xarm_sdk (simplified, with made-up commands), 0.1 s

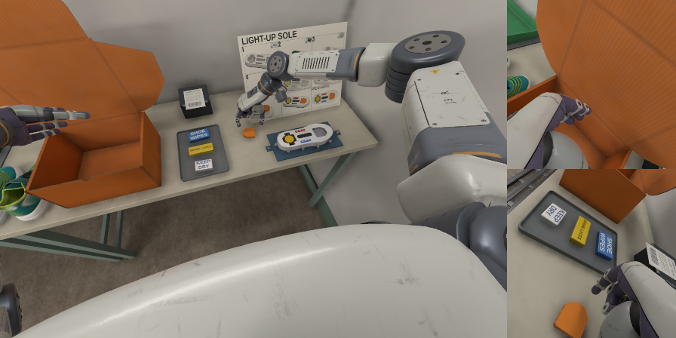R 608 -145 61, -3 -1 -100, 18 98 -1, 47, tips 15 5 124, 15 89 125, 7 44 75, -10 40 66, -22 39 59. L 559 307 260, 56 -62 -55, -59 -76 26, 96, tips 15 12 123, 21 -106 124, 4 -106 125, -13 -107 122, -28 -104 102. Base. Camera 115 -18 565, 50 -14 -85, -27 -96 0
right.set_servo_cartesian([608.4, -144.7, 60.7, -179.2, -1.7, 169.8])
right.set_gripper_position(415)
right.move_thumb(14.8, 4.6, 124.1)
right.move_index(14.5, 89.0, 125.0)
right.move_middle(6.6, 43.8, 74.5)
right.move_ring(-9.6, 40.5, 65.6)
right.move_little(-21.6, 39.2, 59.4)
left.set_servo_cartesian([558.7, 306.9, 259.6, 154.7, -52.5, -17.3])
left.set_gripper_position(850)
left.move_thumb(15.0, 12.0, 123.1)
left.move_index(21.1, -105.6, 124.2)
left.move_middle(4.0, -106.2, 125.3)
left.move_ring(-12.6, -106.9, 121.5)
left.move_little(-28.2, -104.4, 102.2)
base.move(0.0, 0.0, 0.0)

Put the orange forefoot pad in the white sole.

right.set_servo_cartesian([610.3, -139.7, 44.7, -180.0, -0.1, 166.3])
right.set_gripper_position(418)
right.move_thumb(14.8, 4.7, 124.1)
right.move_middle(6.6, 43.9, 74.6)
right.move_ring(-9.6, 40.6, 65.6)
right.move_little(-21.2, 39.3, 59.2)
left.set_servo_cartesian([558.8, 306.6, 259.6, 154.7, -52.5, -17.4])
base.move(0.0, -0.1, 0.0)
